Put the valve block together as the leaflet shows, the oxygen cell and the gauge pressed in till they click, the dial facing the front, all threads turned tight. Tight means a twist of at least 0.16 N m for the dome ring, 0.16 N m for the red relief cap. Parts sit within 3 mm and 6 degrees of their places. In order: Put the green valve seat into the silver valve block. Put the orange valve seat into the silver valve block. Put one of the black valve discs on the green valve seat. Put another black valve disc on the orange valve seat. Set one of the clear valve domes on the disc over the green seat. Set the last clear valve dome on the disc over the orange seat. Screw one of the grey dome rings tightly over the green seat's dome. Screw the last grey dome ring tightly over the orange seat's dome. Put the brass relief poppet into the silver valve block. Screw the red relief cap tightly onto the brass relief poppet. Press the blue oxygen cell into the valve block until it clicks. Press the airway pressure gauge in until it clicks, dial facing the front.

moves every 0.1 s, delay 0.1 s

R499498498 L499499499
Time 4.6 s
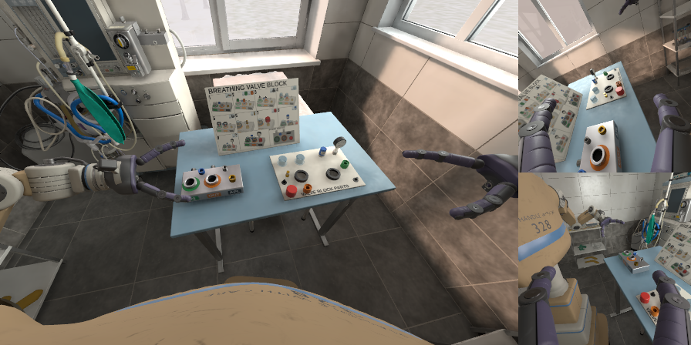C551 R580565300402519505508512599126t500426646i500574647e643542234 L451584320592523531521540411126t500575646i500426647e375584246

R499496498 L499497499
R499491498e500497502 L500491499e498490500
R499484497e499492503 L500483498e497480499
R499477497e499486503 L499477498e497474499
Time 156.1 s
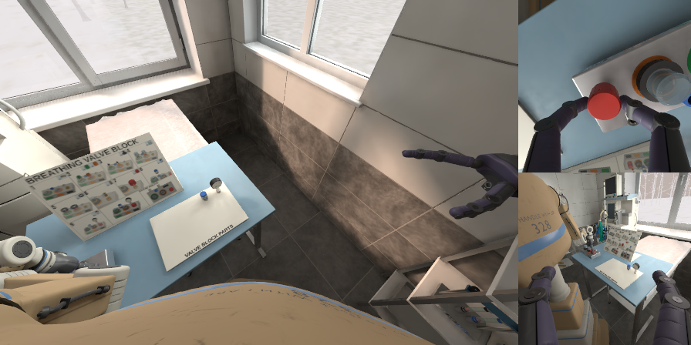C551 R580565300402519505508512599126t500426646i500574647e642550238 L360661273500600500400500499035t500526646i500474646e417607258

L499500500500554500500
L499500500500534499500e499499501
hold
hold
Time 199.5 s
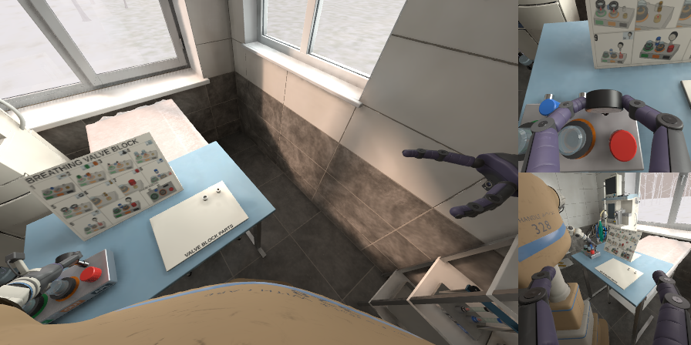C551 R580565300402519505508512599126t500426646i500574647e642550239 L348649280461573556582500557042t500529645i500470646e403587193

L500505499t500458478i500558462
L500506499i500558461
L499508499
L499509499i500558462
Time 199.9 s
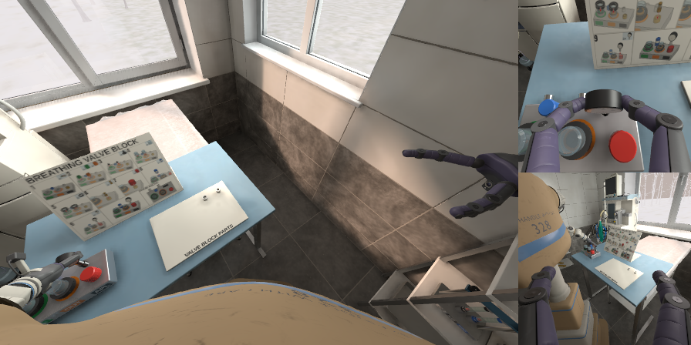C551 R580565300402519505508512599126t500426646i500574647e641550239 L347649281460572557582500557041t500528645i500470646e403588193

hold
hold
L500504499
L500500499
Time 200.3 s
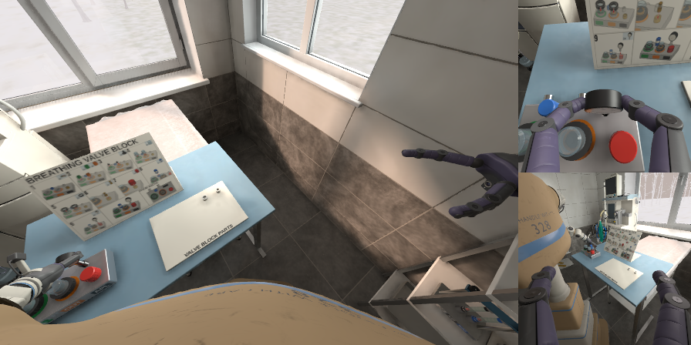C551 R580565300402519505507512599126t500426646i500574647e641550239 L347649281460572557582501557041t500528645i500470646e403588194

L500498499
L500496499
hold
hold
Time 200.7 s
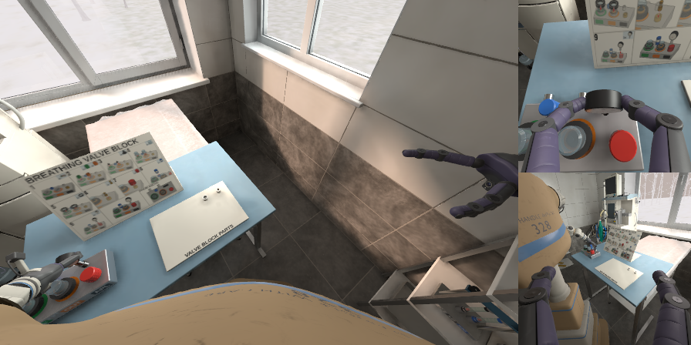C551 R580564300402519505508512599126t500426646i500574647e642550238 L348649280461573556582500557041t500528645i500470646e404587193

hold
L499496500e485486495
Le472473492
Le467468494
Le467467498
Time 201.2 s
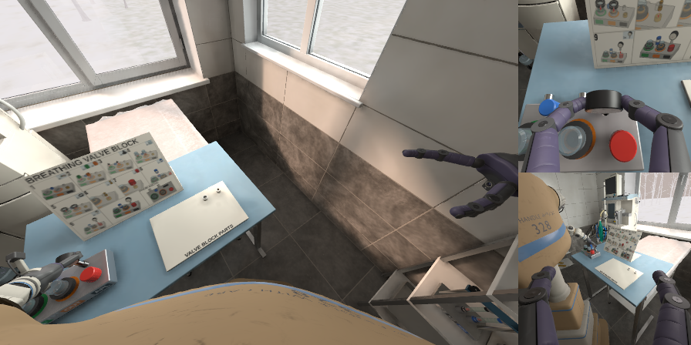C551 R580564300402519505508512599126t500426646i500574647e642550238 L348649280461573556582501557041t500528645i500470646e394579191

Le467467502
Lt500475491i500537485e472472505
L500496499t500498500i500504500e481481505
L500496499500501500500t500502500i500498500e490489502
